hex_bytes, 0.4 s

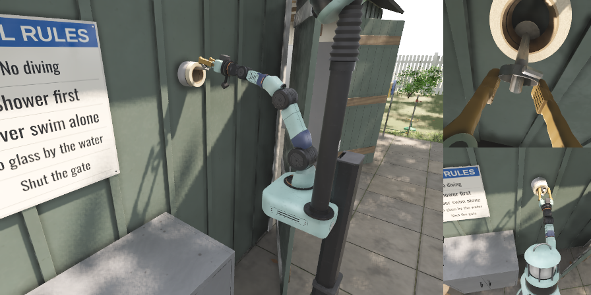R -66 48 1206, -71 -18 68, -68 -7 -73, 46. Camera 1700, 0 36 93, 100 0 0

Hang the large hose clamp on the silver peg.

8FE7F98BD84457D928A31
